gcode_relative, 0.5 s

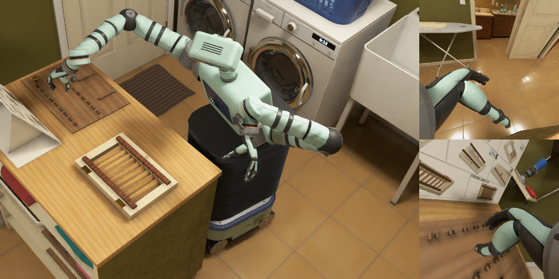R 666 -402 84, -1 1 -100, 72 -69 -1, 43, tips 13 12 104, 20 68 105, 5 67 105. L 370 397 256, 72 2 -69, 26 -93 25, 81, tips 13 10 103, 18 -89 104, 3 -89 105. Base. Camera 1101 1128 1505, -43 -52 -74, -83 55 10

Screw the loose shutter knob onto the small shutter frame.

T1 G91 G1 X33.4 Y-117.0 Z-4.2 A-0.3 B-0.1 C-9.3 S43.5
